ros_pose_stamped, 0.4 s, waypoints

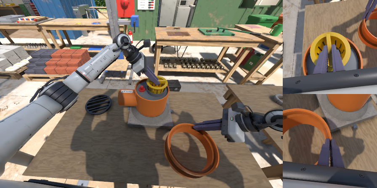R 424 -225 145, 24 55 -80, 91 -41 0, 4. L 598 -10 263, 7 -64 -77, -99 -13 1, 11. Base. Camera 151 11 612, 70 10 -71, 14 -99 0
right_pose: {position: {x: 0.4237, y: -0.2251, z: 0.1452}, orientation: {x: -0.796, y: -0.517, z: -0.264, w: 0.172}}
right_gripper: {position: 0.0042}
left_pose: {position: {x: 0.5980, y: -0.0098, z: 0.2633}, orientation: {x: 0.707, y: -0.619, z: 0.252, w: 0.229}}
left_gripper: {position: 0.0108}
base: {forward: 0.0000, left: 0.0000, turn_left: 0.000}

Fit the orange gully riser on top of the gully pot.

right_pose: {position: {x: 0.4230, y: -0.2251, z: 0.1465}, orientation: {x: -0.797, y: -0.515, z: -0.262, w: 0.177}}
right_gripper: {position: 0.0003}
left_pose: {position: {x: 0.5973, y: -0.0097, z: 0.2294}, orientation: {x: 0.706, y: -0.619, z: 0.256, w: 0.230}}
left_gripper: {position: 0.0011}
base: {forward: -0.0001, left: 0.0000, turn_left: 0.000}
